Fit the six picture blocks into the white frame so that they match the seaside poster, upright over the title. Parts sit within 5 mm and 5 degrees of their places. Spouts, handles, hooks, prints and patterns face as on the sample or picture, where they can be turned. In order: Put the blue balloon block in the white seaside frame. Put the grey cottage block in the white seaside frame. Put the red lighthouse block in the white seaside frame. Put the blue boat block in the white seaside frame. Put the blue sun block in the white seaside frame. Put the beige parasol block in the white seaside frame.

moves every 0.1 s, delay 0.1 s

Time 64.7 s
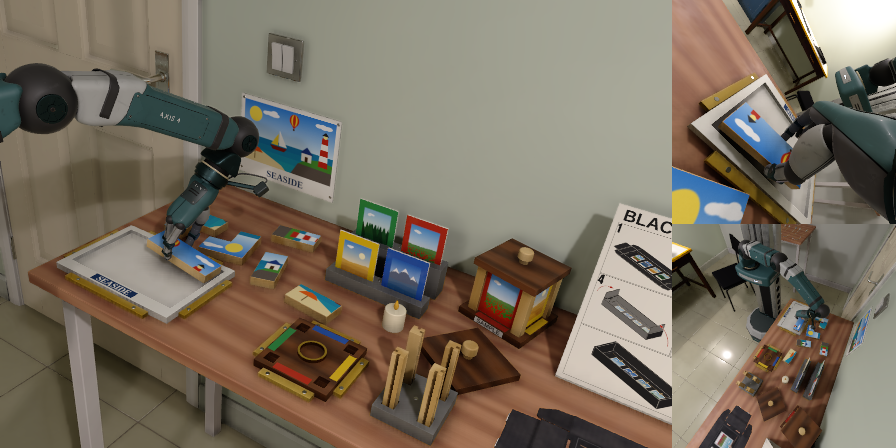C529 R439659495476596511450497413027t514517624i515574625m506545563e399580460

R500507500
R501505500
R503502500
R505500501
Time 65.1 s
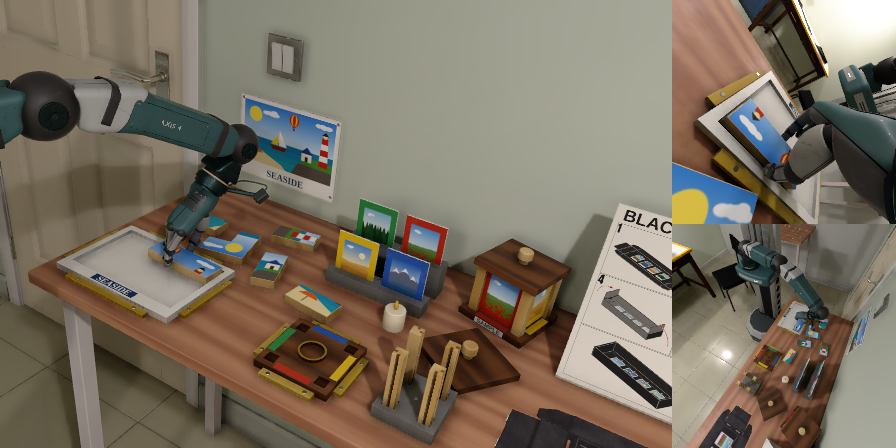C529 R440662495476596511450497414027t515517624i515574625m506545563e400582460

R504500501
hold
hold
Rt501511499i501490499
Rt500504500i500497500
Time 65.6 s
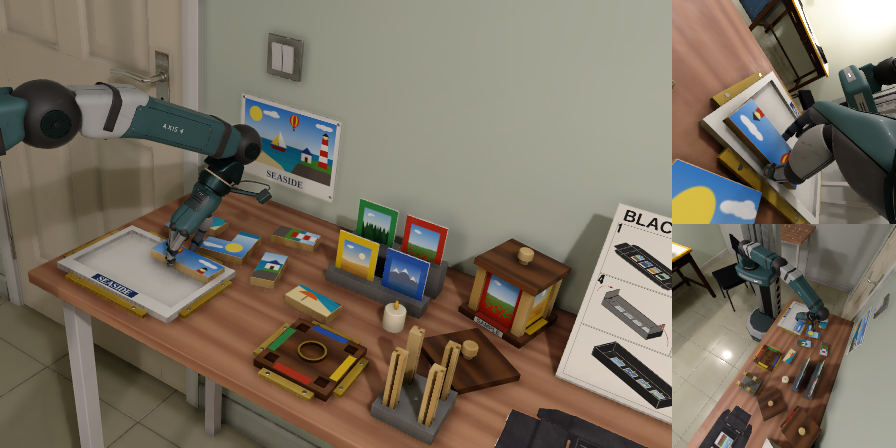C529 R441662495476596511450497414027t514517624i515574625m506545563e400585460

Rt500499500i500501500
R500498499t500496500i500503500
R500493499t500494500i500504500
R501487499501499500500t501490500i501510500m500499505
